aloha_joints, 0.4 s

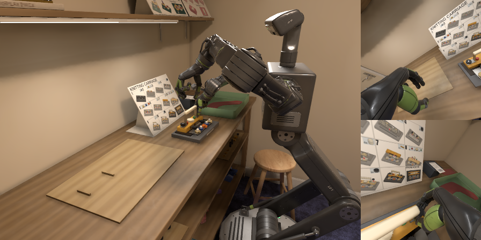R joints 77 47 -88 123 44 -109 138, 456 -227 79, 20 10 -97, 46 -89 0, 20, tips 15 30 124, 24 64 125, 6 65 125, -10 42 57, -22 42 51. L joints 137 57 -104 128 92 -82 70, 394 191 304, -1 0 -100, -100 1 1, 31, tips 15 -23 124, 24 -69 125, 6 -70 125, -10 -40 66, -21 -39 60. Torso joints 369. Base. Camera 149 1107 574, 28 -89 -37, -96 -29 -1
[2.396, 0.990, -1.821, 2.235, 1.597, -1.430, 1.224, 0.33, 0.015, -0.023, 0.124, 0.024, -0.069, 0.125, 0.006, -0.070, 0.125, -0.010, -0.040, 0.066, -0.021, -0.039, 0.060, 1.348, 0.829, -1.532, 2.154, 0.776, -1.896, 2.402, 0.20, 0.015, 0.030, 0.124, 0.024, 0.064, 0.125, 0.006, 0.065, 0.125, -0.010, 0.042, 0.057, -0.022, 0.042, 0.051, 0.369, 0.000, 0.000, 0.000]

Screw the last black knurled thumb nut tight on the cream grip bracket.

[2.397, 0.991, -1.820, 2.235, 1.598, -1.430, 1.224, 0.33, 0.015, -0.023, 0.124, 0.024, -0.069, 0.125, 0.006, -0.070, 0.124, -0.010, -0.040, 0.066, -0.021, -0.039, 0.060, 1.350, 0.829, -1.531, 2.152, 0.782, -1.897, 2.397, 0.26, 0.015, 0.026, 0.124, 0.024, 0.068, 0.125, 0.006, 0.068, 0.126, -0.010, 0.042, 0.056, -0.021, 0.041, 0.051, 0.369, 0.000, 0.000, 0.000]
